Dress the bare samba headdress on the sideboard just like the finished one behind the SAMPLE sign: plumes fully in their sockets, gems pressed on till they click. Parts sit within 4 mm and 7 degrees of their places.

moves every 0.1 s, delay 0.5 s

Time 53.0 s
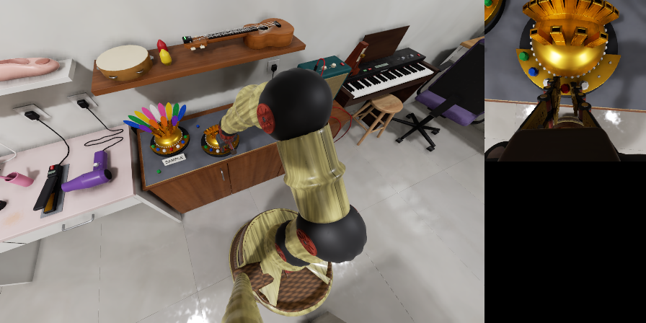C559 R473680383483594531587500549018e519540299

R501503501
R501503500
R502504500
R501504499
R501504500
R501506500
R501508500
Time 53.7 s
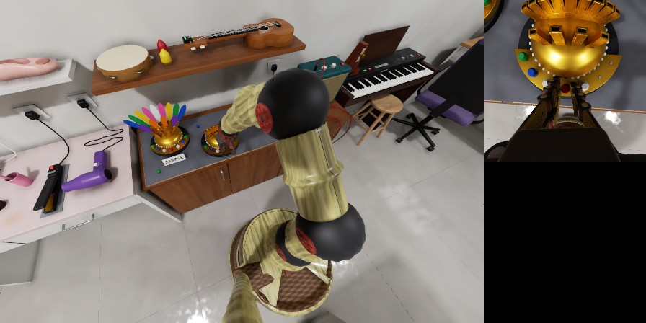C559 R473682383483594531587500549018e519540300

R501511500
R501512500
R501499500500500500500
hold
hold
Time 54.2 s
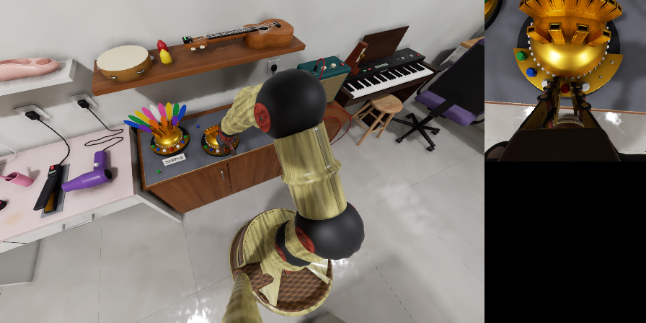C559 R472683384483594531587500549018e518541302

hold
hold
hold
R501498499
hold
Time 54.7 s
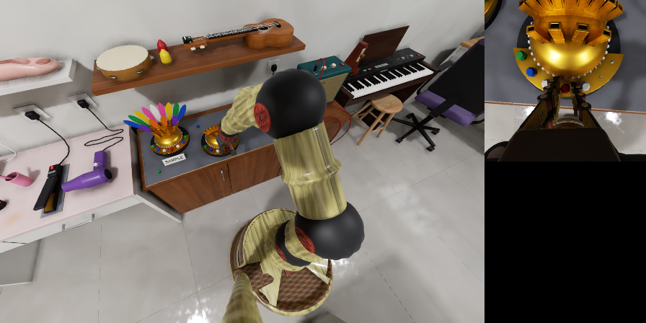C559 R473683383483594530587500548018e518541301

hold
hold
hold
R501498500500500500510
R501499500500500500506
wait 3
